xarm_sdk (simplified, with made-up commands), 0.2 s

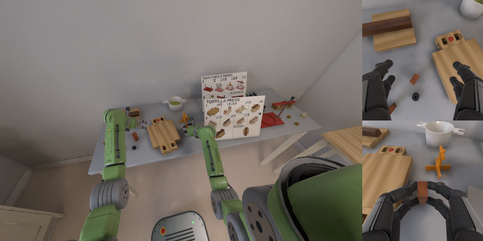R 636 -176 74, 73 24 -64, 32 -95 0, 11, tips 18 -13 144, 18 14 144, -18 14 144, -18 -13 144. L 677 166 143, 52 -11 -85, -21 -98 0, 122, tips 18 69 147, 18 -69 147, -18 -69 147, -18 69 147. Base. Camera 111 -17 752, 66 -15 -74, -22 -98 0
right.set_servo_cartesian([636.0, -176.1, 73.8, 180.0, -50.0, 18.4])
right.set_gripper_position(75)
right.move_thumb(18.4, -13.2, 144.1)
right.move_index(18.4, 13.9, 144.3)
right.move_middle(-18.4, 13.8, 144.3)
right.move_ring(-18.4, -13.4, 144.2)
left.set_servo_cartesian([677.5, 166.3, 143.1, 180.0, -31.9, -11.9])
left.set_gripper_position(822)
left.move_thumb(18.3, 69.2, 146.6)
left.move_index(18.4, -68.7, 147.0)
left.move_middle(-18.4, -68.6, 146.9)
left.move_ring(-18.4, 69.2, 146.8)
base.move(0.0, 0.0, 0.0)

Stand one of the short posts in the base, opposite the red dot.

right.set_servo_cartesian([636.0, -176.0, 86.9, 180.0, -50.0, 18.4])
right.set_gripper_position(0)
right.move_thumb(18.4, 11.8, 129.3)
right.move_index(18.4, -24.3, 119.2)
right.move_middle(-18.4, -24.3, 119.3)
right.move_ring(-18.4, 24.3, 119.3)
left.set_servo_cartesian([677.3, 166.4, 143.1, 180.0, -31.9, -12.0])
left.move_thumb(18.3, 69.1, 146.6)
left.move_index(18.4, -68.8, 146.9)
left.move_middle(-18.4, -68.7, 146.8)
left.move_ring(-18.4, 69.3, 146.8)
base.move(-0.1, -0.1, 0.0)
